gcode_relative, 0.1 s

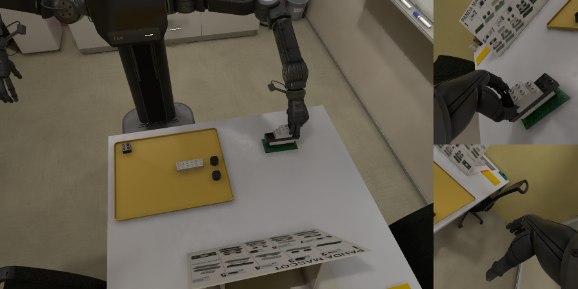R 407 -353 1057, 0 0 -100, 100 0 0, 81, tips 13 -10 103, 18 89 104, 3 90 105, -11 90 102, -24 88 86. L 566 509 850, 0 6 -100, -100 5 0, 26, tips 12 -19 104, 20 -58 105, 5 -57 105, -8 -34 48, -18 -34 44. Base. Camera 1183 97 1709, -57 12 -81, 20 98 1

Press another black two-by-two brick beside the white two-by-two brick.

T2 G91 G1 X0.1 Y0.0 Z1.9 A0.0 B0.0 C0.0 S11.8
T2 M100 (thumb) -1.0 10.0 2.0
T2 M100 (index) 1.0 -5.0 1.0
T2 M100 (middle) 0.0 -5.0 1.0
T2 M100 (little) 0.0 0.0 1.0
